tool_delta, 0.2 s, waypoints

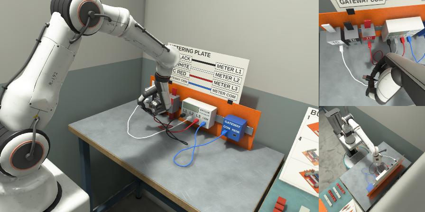R -38 475 969, -69 72 6, 71 67 21, 2, tips 25 50 154, 26 82 157, 9 64 89, -14 61 80, -31 59 73. Base. Camera 596, 3 42 91, 100 -8 0

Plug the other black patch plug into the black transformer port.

R507501500493500518498t501512495i502488494m500500500r500500500l501500500 B500500500
